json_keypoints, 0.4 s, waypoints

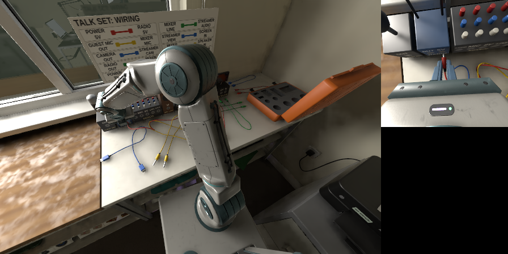R 540 297 67, 49 4 -87, 9 -100 0, 10. Base. Camera -2 126 547, 62 -21 -75, -32 -95 0
{"arm": {"points": [481.0, 291.8, 171.3, 538.3, 311.5, 66.6, 540.9, 281.5, 66.7]}, "base": [0.0, 0.0, 0.000]}

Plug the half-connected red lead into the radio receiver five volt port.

{"arm": {"points": [485.6, 295.9, 154.3, 542.9, 312.4, 49.7, 545.2, 292.4, 49.8]}, "base": [-0.2, 0.0, 0.000]}
